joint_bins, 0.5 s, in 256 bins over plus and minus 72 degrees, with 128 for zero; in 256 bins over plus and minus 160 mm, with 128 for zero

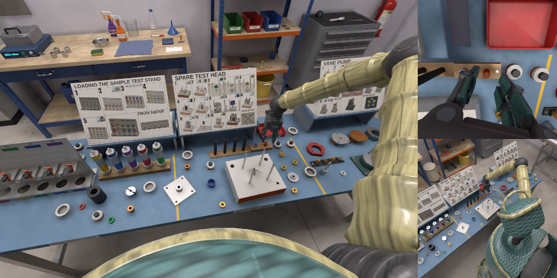R joints 110 50 23 86 -67 -42 41, 730 -542 92, 0 -1 -100, -39 -92 1, 42. Torso joints 839. Head -16 48. Camera 125 -23 886, 64 -19 -74, -28 -96 0

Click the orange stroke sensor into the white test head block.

119 126 131 123 129 132 127 74 128 128 128
